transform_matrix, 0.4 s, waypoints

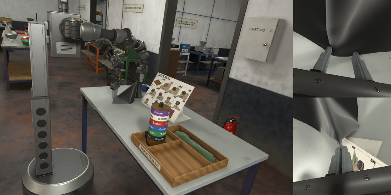R 649 -57 193, 0 0 -100, 87 50 0, 2. L 474 87 14, 0 0 -100, -67 -74 0, 46. Base. Camera -119 -1567 654, 46 82 -34, 89 -45 12
right matrix: -0.498 0.867 0.001 0.649 0.867 0.498 -0.003 -0.057 -0.004 -0.001 -1.000 0.193; gripper: 0.002
left matrix: 0.743 -0.670 0.004 0.474 -0.670 -0.743 -0.001 0.087 0.004 -0.002 -1.000 0.014; gripper: 0.046
base: 0.000 0.000 0.000

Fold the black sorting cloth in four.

right matrix: -0.493 0.870 0.002 0.650 0.870 0.493 0.005 -0.057 0.003 0.004 -1.000 0.192; gripper: 0.001
left matrix: 0.743 -0.670 0.000 0.474 -0.670 -0.743 -0.005 0.087 0.004 0.004 -1.000 0.012; gripper: 0.040
base: 0.000 0.000 -0.001
